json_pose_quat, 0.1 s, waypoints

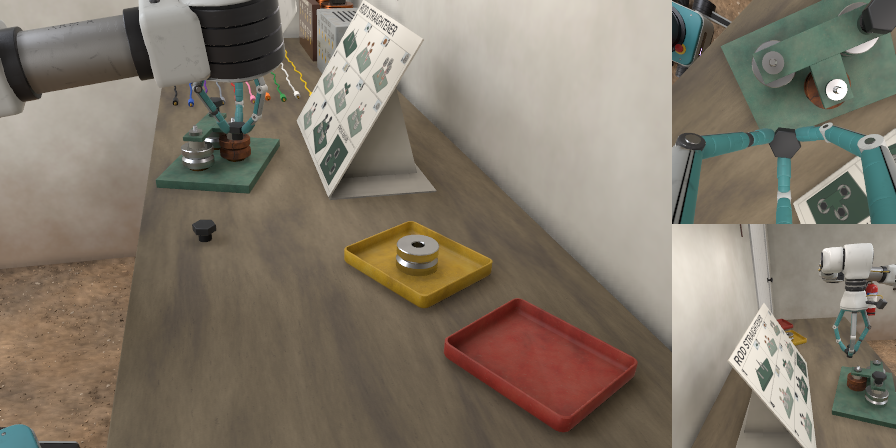R 567 -52 108, 1 0 -100, 99 -13 1, 24, tips 0 -18 198, 17 10 198, -15 9 198. Base. Camera 72 -1002 465, 53 71 -46, 80 -60 0
{"arm": {"position": [0.567, -0.052, 0.108], "rotation": [0.003, 0.750, 0.661, 0.004], "gripper": 0.024, "thumb": [0.000, -0.018, 0.198], "index": [0.017, 0.010, 0.198], "middle": [-0.015, 0.009, 0.198]}, "base": [0.000, 0.000, 0.000]}

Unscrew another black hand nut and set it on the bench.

{"arm": {"position": [0.537, -0.119, 0.076], "rotation": [-0.001, 0.947, 0.321, 0.000], "gripper": 0.023, "thumb": [0.001, 0.009, 0.188], "index": [-0.020, -0.011, 0.179], "middle": [0.017, -0.014, 0.181]}}
